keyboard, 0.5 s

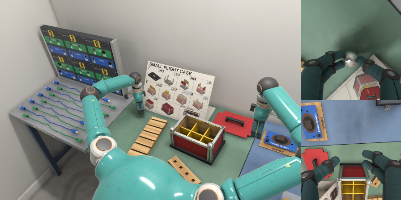R 353 877 764, 0 100 0, -53 0 -85, 45, tips 0 -32 145, 12 30 146, -12 30 147. L -187 1088 1188, 0 100 -3, -7 3 100, 22, tips 0 21 145, 12 -19 146, -12 -19 146. Base. Camera 1124, -8 65 76, 99 12 0

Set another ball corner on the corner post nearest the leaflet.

L> d59 r87 s35 e9 x15
